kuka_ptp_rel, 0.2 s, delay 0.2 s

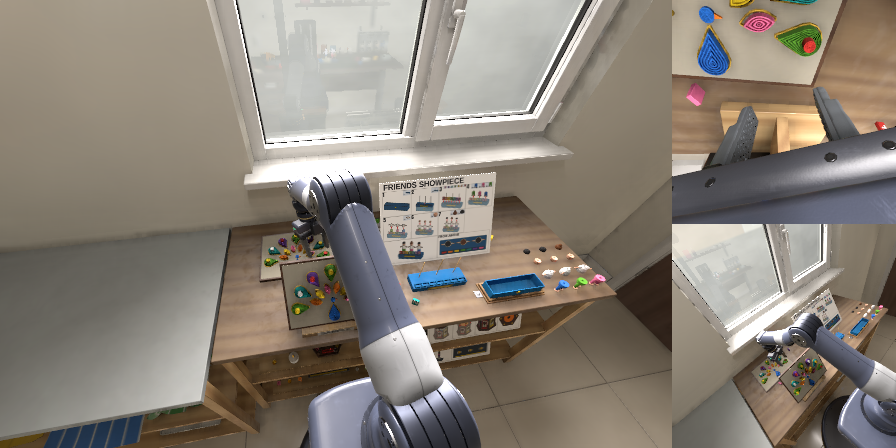R joints -12 66 50 -4 82 -11, 589 101 99, -29 -14 -95, 42 -91 0, 59. Torso joints 497. Base. Camera 22 140 785, 69 -12 -71, -17 -98 0

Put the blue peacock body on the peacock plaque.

PTP_REL {A1 2.50, A2 -2.63, A3 3.10, A4 0.66, A5 -3.28, A6 -2.63}
GRIP(59.6)
